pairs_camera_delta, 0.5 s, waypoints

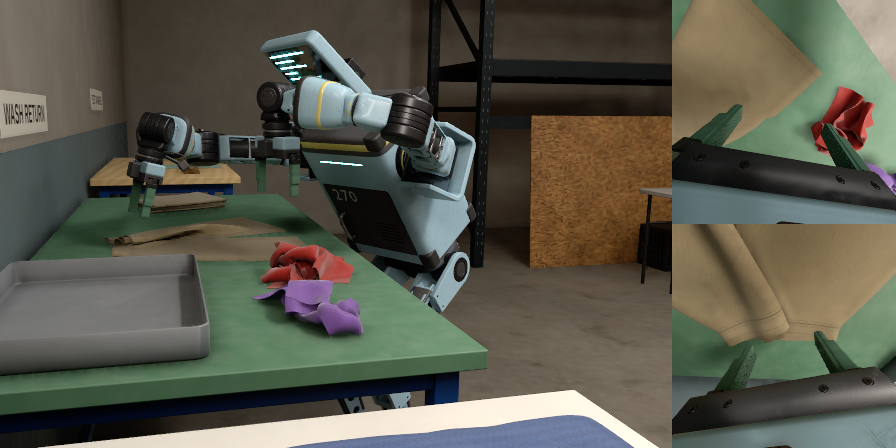R -489 -34 1636, -22 97 3, 57 16 -81, 81. L -135 -80 1524, -1 99 17, 68 13 -72, 110. Base. Camera 339, 1 -99 -17

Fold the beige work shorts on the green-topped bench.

R: position x=-28 y=-9 z=+72 rotation rx=+2.2 ry=-13.5 rz=-5.8 grip=-14 | L: position x=+0 y=+0 z=+0 | base forward=+0 left=+0 turn_left=+0.0
